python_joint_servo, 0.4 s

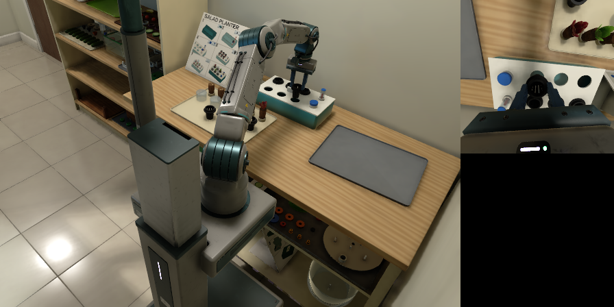R joints -28 53 -31 60 26 73 -14, 701 150 153, 0 0 -100, -23 97 0, 39. Torso joints 516. Base. Camera -504 -473 906, 59 47 -66, 65 -76 4
arm.servo_j([-0.486, 0.933, -0.548, 1.045, 0.456, 1.274, -0.237])
arm.gripper.move(0.039)
torso.move(0.516)
base.move(0.000, 0.000, 0.000)

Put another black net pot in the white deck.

arm.servo_j([-0.483, 0.970, -0.533, 1.064, 0.460, 1.226, -0.241])
arm.gripper.move(0.033)
